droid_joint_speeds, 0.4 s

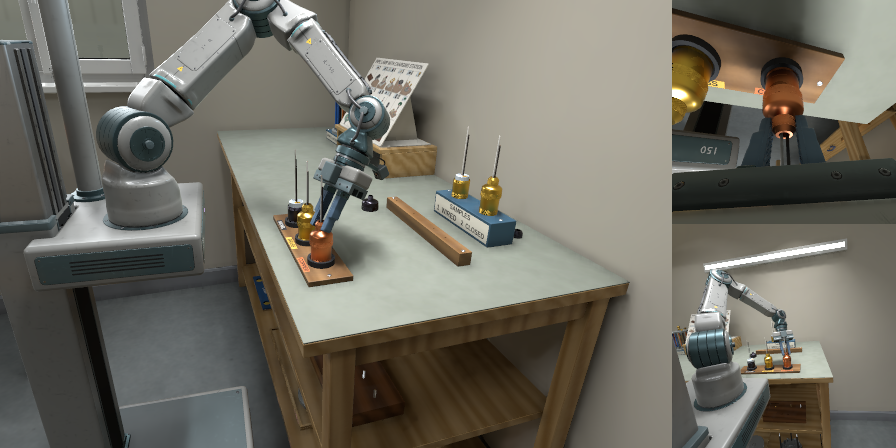R joints -30 46 -59 114 18 61 -63, 401 -159 98, -46 -20 -87, 41 -91 -1, 24. Torso joints 551. Base. Camera 215 -931 432, 25 89 -39, 97 -26 2

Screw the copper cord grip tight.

[0.41, 0.24, -0.08, -0.27, 0.61, 0.71, 0.87, 0.88, 0.001, 0.000, 0.000, 0.002]
